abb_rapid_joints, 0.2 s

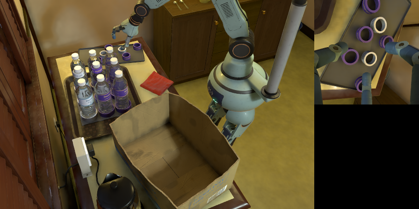R joints 36 20 105 0 21 65, 483 -356 126, 39 -33 -86, -23 -94 25, 67, tips 0 -42 146, 35 21 146, -36 21 147. Torso joints 316. Base. Camera 847 907 1021, -28 -62 -73, -91 41 0
MoveAbsJ [35.6,20.4,104.8,0.2,20.6,65.5], vmax, fine, tool0;
g_MoveTo 66.8;
Set_thumb [0.0,-41.6,146.3];
Set_index [35.4,20.8,146.4];
Set_middle [-36.0,20.9,146.6];
Set_torso [315.6];
Set_base [0.0,0.0,0.0];

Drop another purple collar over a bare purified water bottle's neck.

MoveAbsJ [37.2,23.7,106.5,-2.1,15.7,69.0], vmax, fine, tool0;
g_MoveTo 67.3;
Set_thumb [0.0,-42.2,146.3];
Set_index [35.6,20.9,146.2];
Set_middle [-35.9,20.7,146.6];
Set_base [0.1,0.1,0.0];
